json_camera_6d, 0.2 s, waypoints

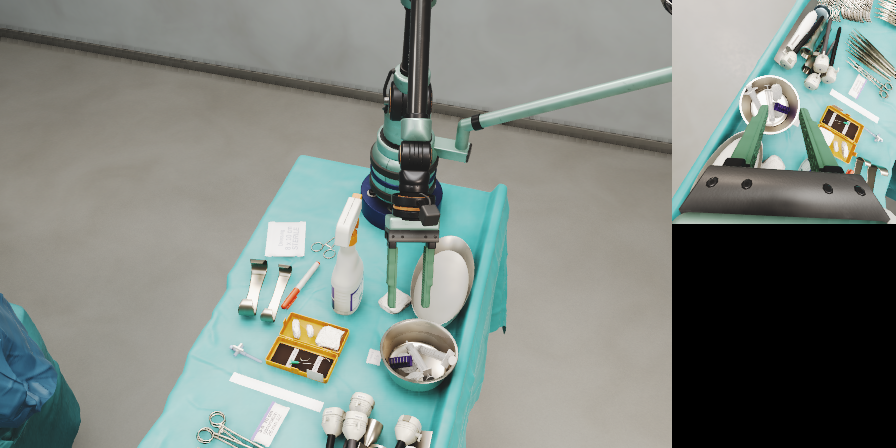R 118 123 1083, -3 99 17, -99 -1 -11, 44. Camera 984, -1 -72 -69
{"arm": {"position": [0.118, 0.123, 1.083], "rotation": [0.106, 0.169, -0.980, -0.994, -0.008, -0.109], "gripper": 0.044}}

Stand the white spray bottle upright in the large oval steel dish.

{"arm": {"position": [0.099, 0.078, 1.067], "rotation": [0.052, 0.253, -0.966, -0.998, -0.033, -0.062], "gripper": 0.049}}
